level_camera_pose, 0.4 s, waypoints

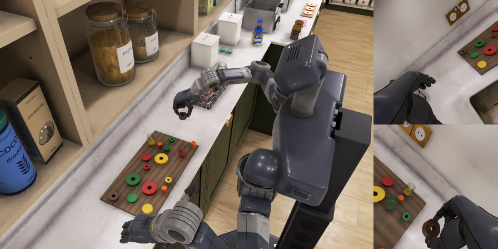R -20 895 1034, 0 100 0, -95 0 30, 19, tips 15 23 124, 15 68 125, 6 45 63, -10 42 56, -22 42 51. L -102 788 386, 0 100 0, 90 0 -44, 96, tips 15 12 123, 21 -106 124, 4 -106 125, -13 -107 122, -28 -104 102. Base. Camera 1047, 0 68 73, 100 0 0
R495724509500600500405500530019t500500500i500500500m500500500r500500500l500500500 L475697347500600500590500456096t500500500i500500500m500500500r500500500l500500500 B500500500

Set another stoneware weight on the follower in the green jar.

R510722529500600500409500541004t501513497i502488497r500499501l501499501
